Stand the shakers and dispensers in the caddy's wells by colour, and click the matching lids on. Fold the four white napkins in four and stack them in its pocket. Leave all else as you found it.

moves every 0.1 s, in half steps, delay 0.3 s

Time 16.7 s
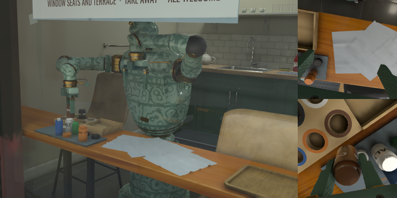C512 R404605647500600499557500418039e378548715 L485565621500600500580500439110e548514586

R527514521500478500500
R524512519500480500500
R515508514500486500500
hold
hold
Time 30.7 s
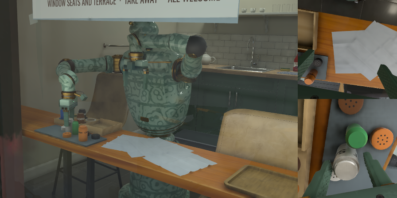C512 R407617625500600500487500401055e385552694 L485565621500600500580500439110e548514586

R502498501500500500460
R502498501500500500460
R500498500500500500460
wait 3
R502500501500500500461
hold
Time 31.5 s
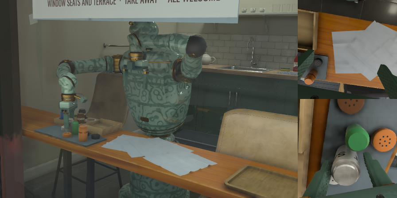C512 R407618625500600500487500401053e385553694 L485565621500600500580500439110e548514586

hold
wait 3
R502466501
R502432504500498500500
R504414512498488499500
R510420522500476500500
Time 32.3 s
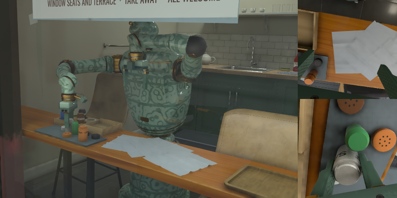C512 R407617625500600500487500401039e385553695 L485565621500600500580500439110e548514586

R516444535500468500500
R522468544500464500500
R525480548500464500500
R527482549503464499500
R527488552503464499500
